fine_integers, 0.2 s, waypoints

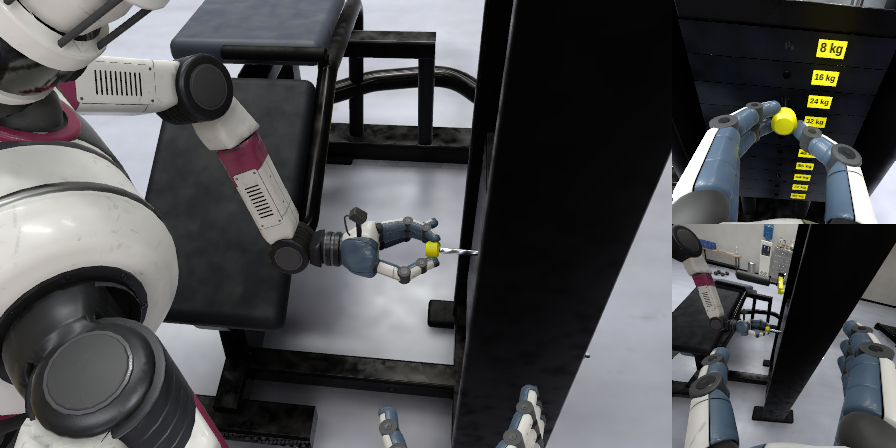R 456 -356 797, 71 67 -19, 70 -66 29, 126, tips 0 -75 145, 23 74 147, 0 74 147, -23 74 147. L 705 -45 541, 72 -69 1, -69 -72 0, 17, tips 0 17 144, 23 -13 146, 0 -17 146, -23 -83 143. Camera 227 -539 1465, 33 54 -77, 80 -60 -8
45564,-35601,79726,-19262,-11169,-17797,12610,0,-7530,14509,2303,7362,14674,0,7362,14674,-2303,7362,14674,70501,-4489,54069,17624,-7081,17801,1680,0,1732,14401,2303,-1293,14585,0,-1717,14643,-2303,-8346,14342

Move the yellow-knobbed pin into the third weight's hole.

45526,-35603,79660,-19218,-11179,-17846,12610,0,-7528,14510,2303,7360,14675,0,7360,14675,-2303,7360,14675,71711,-5671,54204,17657,-7091,17804,203,0,-764,13128,2303,638,13738,0,527,13698,-2303,-8876,13952
